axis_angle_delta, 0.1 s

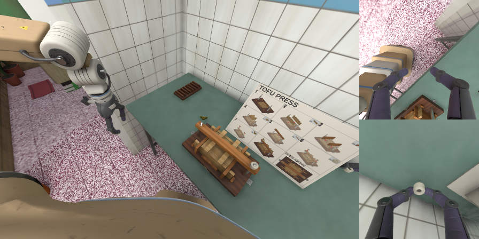R 432 -643 49, 32 -1 -95, 4 100 0, 19, tips 0 -18 146, 0 18 146. L 329 331 175, -1 0 -100, 98 18 -1, 46, tips 0 32 145, 0 -31 146. Base. Head 14 52. Camera 93 17 596, 60 15 -79, 25 -97 0

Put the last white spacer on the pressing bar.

right position: -2.4 0.8 3.4; rotation: 0.71 0.66 0.25 0.3; gripper: 0.4; thumb: 0.0 0.8 -0.3; index: 0.0 -1.2 -0.4
left position: 0.0 0.0 0.0; gripper: 4.7; thumb: 0.0 0.1 0.0; index: 0.0 0.0 0.0
base: 0.0 0.0 0.0
